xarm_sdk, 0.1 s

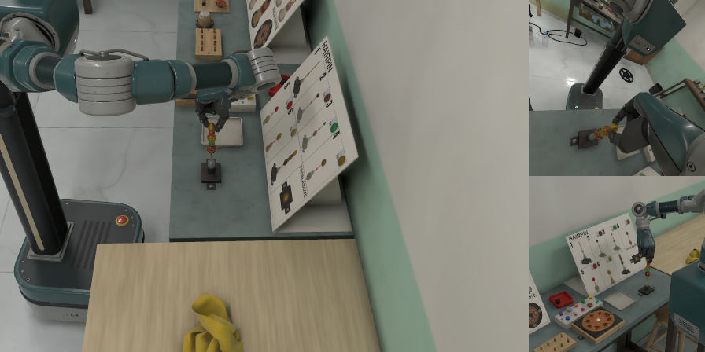R 474 -162 174, -1 -2 -100, -88 48 0, 5, tips 14 33 123, 16 60 125, 6 45 63, -10 43 56, -22 41 51. Base. Camera 560 -1099 1069, 4 66 -75, 100 4 8
arm.set_servo_cartesian([473.8, -162.2, 174.4, -179.7, -1.3, -118.5])
arm.set_gripper_position(40)
arm.move_thumb(14.2, 32.8, 123.5)
arm.move_index(15.9, 59.6, 125.1)
arm.move_middle(6.5, 45.1, 63.1)
arm.move_ring(-10.3, 42.6, 56.2)
arm.move_little(-21.8, 41.4, 51.1)
base.move(0.0, 0.0, 0.0)

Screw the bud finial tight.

arm.set_servo_cartesian([473.3, -163.1, 173.3, -179.8, -0.8, -149.0])
arm.set_gripper_position(0)
arm.move_thumb(19.6, 49.6, 118.4)
arm.move_index(18.5, 42.5, 118.5)
arm.move_ring(-10.8, 43.1, 56.1)
arm.move_little(-21.1, 40.6, 51.8)
base.move(-0.2, -0.1, 0.0)
